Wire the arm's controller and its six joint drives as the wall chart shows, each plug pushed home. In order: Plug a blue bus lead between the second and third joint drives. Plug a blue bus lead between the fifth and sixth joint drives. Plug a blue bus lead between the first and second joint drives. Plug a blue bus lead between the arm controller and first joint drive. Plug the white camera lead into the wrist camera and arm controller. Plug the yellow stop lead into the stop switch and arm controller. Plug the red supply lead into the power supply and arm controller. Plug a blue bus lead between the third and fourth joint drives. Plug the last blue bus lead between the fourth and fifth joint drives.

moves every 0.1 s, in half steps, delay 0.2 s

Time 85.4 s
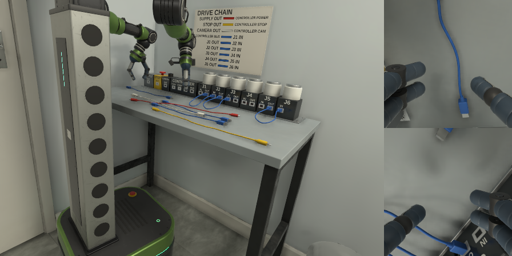C519 R492541542509598518507481598046t500468645i512531647m488531646e478467465 L423541586505599512420511441046t500533646i512469647m488469647e392466516

R421498524492562514500 L441500543503472504500
R424502523483560514500 L444502540501474503500
R430516524475554512500 L450514539497476505500
R441532521472546510500 L455530533492478507500
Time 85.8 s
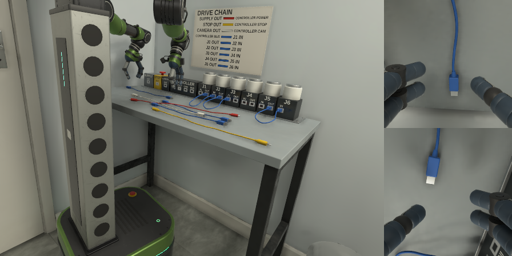C519 R479541546508599512542486589046t500468645i512531647m488531646e477466471 L413541594501599514431511428046t500533646i512469647m488469647e397467519

R463548514478532507500 L471546525486484506500
R481554506 L484554512483492507500
R494540499496506503500 L496540503
L499520497
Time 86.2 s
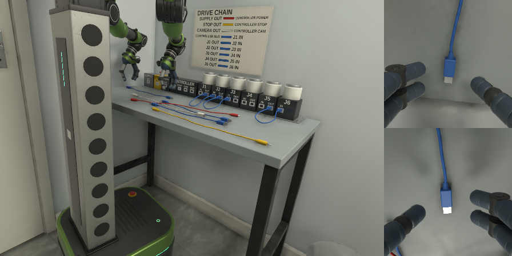C519 R471548549505600497561499579046t500468645i512531647m488531646e477463483 L407548599497600506439503421046t500533646i512469647m488469647e401468528

R500506496
L500498496500500500500
hold
hold
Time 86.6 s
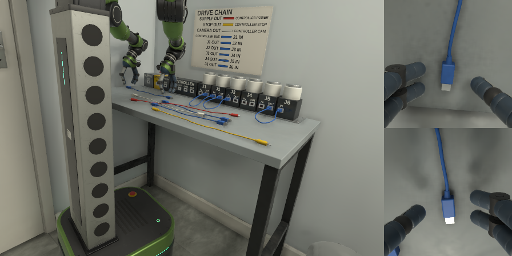C519 R471551549504600497561500579046t500468645i512531647m488531646e477462485 L407551598496600504439501421046t500533646i512469647m488469647e401468530

R505506496t500505500i500495500m500495500 L503508499t500495500i500505500m500505500
R508514493499502502500 L503518499498500499500
R509524491i500495500 L504528497t500495500i500505500m500505500
R506530494t500505500i500495500m500495500 L502532496t500495500i500505500m500505500
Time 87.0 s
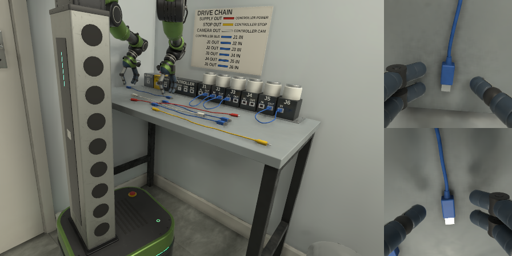C519 R472552549504600497562500579040t500471645i512528647m488528646e477462485 L407552598496600503439500421040t500529646i512472647m488472647e401468531

R502528496t500505500i500495500m500495500 L500528496t500495500i500505500m500505500
R501520498i500495500 L499520497t500495500i500505500m500505500
R499512497t500505500i500495500m500495500 L499510497t500495500i500505500m500505500
Rt500504500i500495500m500495500 Lt500495500i500505500m500505500
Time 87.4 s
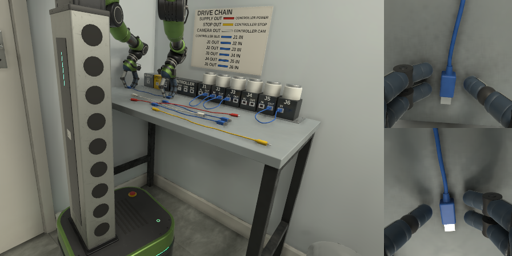C519 R472557548503600497562501578029t500476645i512522647m488522646e478461487 L408557598496600503439500421029t500524646i512477647m488477646e402468533

Rt500504500i500495500 Lt500495500m500505500
Rt500504500i500495500m500495500 Lt500495500i500505500m500505500
Rt500504500i500495500m500495500 Lt500495500i500505500m500505500
Rt500504500i500496500 Lt500495500m500505500
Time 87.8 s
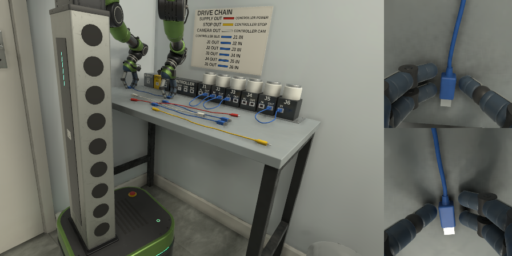C519 R472557548504600497562500578020t500481645i512518646m488518646e478461488 L407557598496600503439500421020t500519646i512481646m488483647e402468533

R500502496498500499500t500504500i500496500m500495500 Lt500495500i500504500m500505500
Rt500505500i500496500m500495500 Lt500497500i500504500m500501500
Rt500499500i500496500m500500499 Lt500500499i500504501
Rt500499500i500496501m500501500 Li500504500m500500499
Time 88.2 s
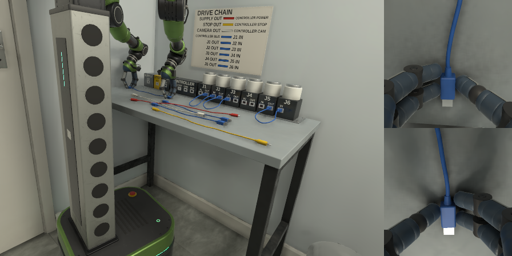C519 R472557548504600497562500578012t500484646i512514646m488514647e478461488 L407557598496600502439500421012t500516646i512486646m488486647e402468533

R501502498t500503499i500499500m500496499 Lt500496499i500501500m500504499
Rt500511496i500496498m500491497 Lt500489496i500504498m500508497
Rt500517493i500492496m500487495 L499502497t500484494i500509496m500512496
Rt500517493i500490496m500487495 Lt500484493i500511495m500513495
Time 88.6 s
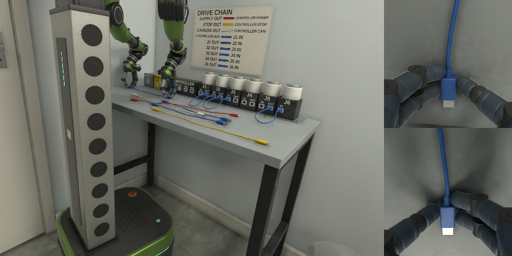C519 R473557548504600497562500578010t500485645i512512646m488513647e478461488 L408557598496600503439500421010t500515645i512488646m488487646e402468533

Li500510496
R499478497500498500500t500514494 L502478496502502501500
R499446497 L506448492504502500500
R513426489507490499500i500490496 L529426479511516497500
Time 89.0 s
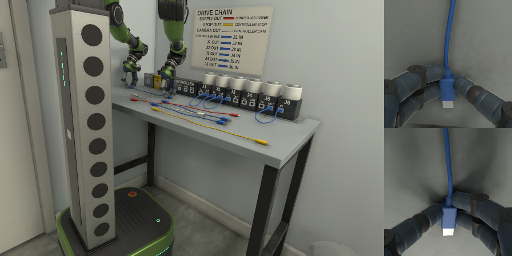C519 R472557548504600496562500578008t500487644i512512646m488513647e478461488 L408557598496600503439500421008t500513644i512489646m488487646e402468533

R532422470517480498500 L558422459514532494500
R555432452528470495500 L585430443515548492500
R568442441536464492500 L600440436515558492500
R575452436533460488500 L606450434511562492500
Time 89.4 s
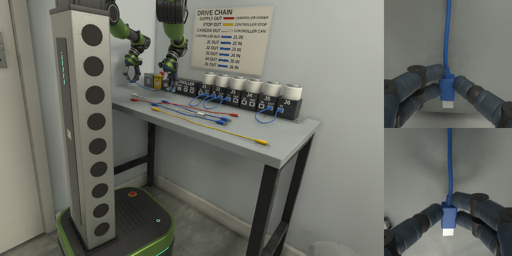C519 R477545545505600505554493584008t500487644i512512646m488513647e478465474 L416545594499599510428507431008t500513644i512489646m488487647e397467522

R577460437528458486500 L609460436509564491500
R578472440517458484500 L610474439504566493500
R577486441506460485500 L610488439500566496500
R578498444496460486500 L611500437498566499500
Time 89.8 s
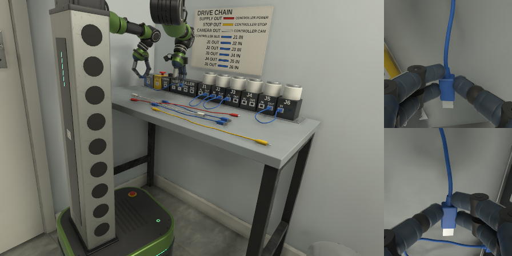C519 R490538536507597524532475591008t500487644i512512646m488513647e477468454 L434538583508599515408513462008t500513644i512489646m488487647e389466519

R579504442491460488500 L614506436496566503500
R580508443485458490500 L614510436495566504500
R579508442481458492500 L614510436494566506500
R579508442476458494500 L614510436494566506500
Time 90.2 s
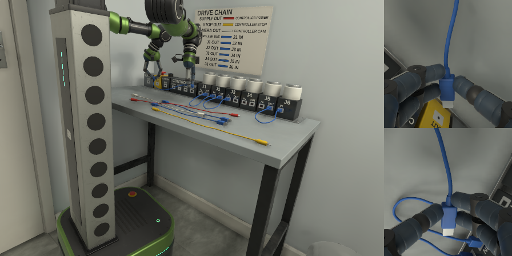C519 R503538526508597523508477597008t500487644i512512646m488513647e475468449 L453538573511599510401511499008t500513644i512489646m488487647e390467527

R578508444473460499500 L614508436494566508500
R579508445471460503500 L613510438494566506500
R579510445469458506500 L611512437495566504500
R579508445476458507500 L613520438497564501500
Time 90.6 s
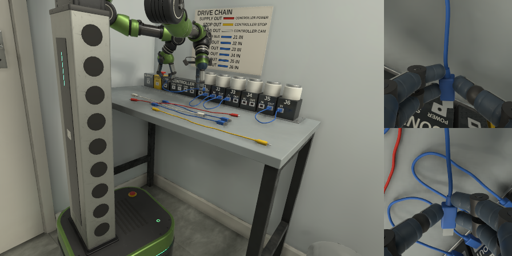C519 R517539517505599510485490598008t500487644i512512646m488513647e476468451 L473540563509600503407507537008t500513644i512489646m488487647e401468534

R576510443484458505500 L612526440496564498500
R559506454493468501500 L590538460497550496500
R536504472498480499500 L560546485499530497500
L529540502
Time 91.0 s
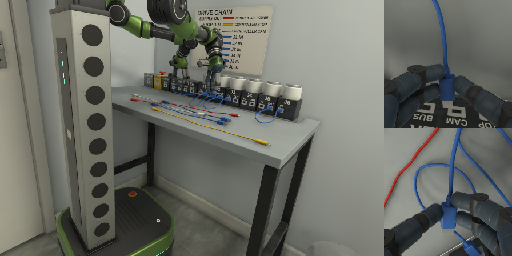C519 R529541508500600500462500593008t500487644i512512646m488513647e477468453 L491544553509600498426507567008t500513644i512489646m488487647e416467535

L511524506
R498500499
hold
hold
